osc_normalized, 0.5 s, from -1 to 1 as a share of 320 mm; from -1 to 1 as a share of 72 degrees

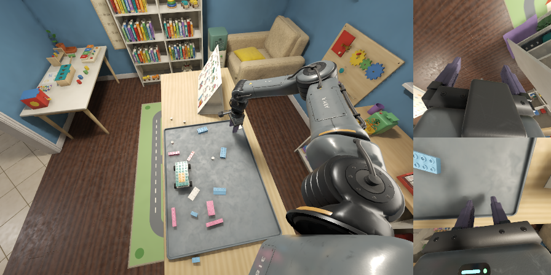R 382 -598 79, 0 0 -100, 79 -62 -1, 39. L 207 611 98, 0 0 -100, 0 -100 0, 94. Base. Head -55 58. Camera 200 -57 832, 31 -44 -84, -82 -58 0

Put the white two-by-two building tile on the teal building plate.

[-0.030, -0.201, -0.097, -0.002, -0.002, 0.016, 0.17, 0.000, 0.000, 0.000, 0.000, 0.000, 0.000, -1.00, 0.000, 0.000, 0.000, 0.000, 0.000]
